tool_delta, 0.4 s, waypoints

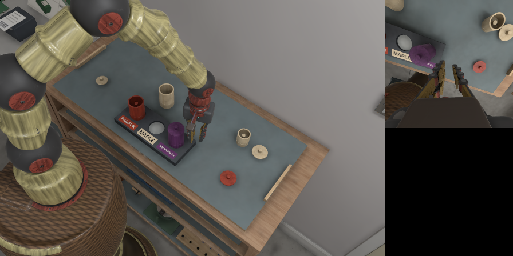R 48 1067 690, -1 100 0, 96 1 -28, 20. Base. Camera 1232, 3 83 56, 100 -3 0

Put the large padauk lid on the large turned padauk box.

R447642574499500500500 B500500500
